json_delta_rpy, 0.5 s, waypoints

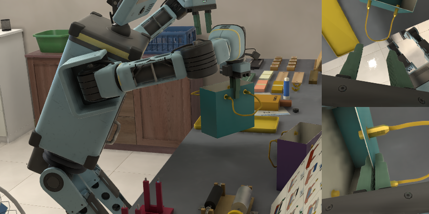R 505 -22 228, 1 0 -100, 61 -79 0, 3. L 402 128 439, 9 -11 -99, -77 -64 0, 40. Base. Camera 388 -1720 714, -8 95 -29, 100 7 -5

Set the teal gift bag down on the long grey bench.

{"right": {"position": {"x": 0.7, "y": 1.4, "z": -77.9}, "rotation": {"roll": 0.2, "pitch": 0.1, "yaw": 0.1}, "grip": 0.00}, "left": {"position": {"x": 0.0, "y": 0.1, "z": -0.1}}, "base": {"forward": -0.1, "left": 0.0, "turn_left": 0.0}}
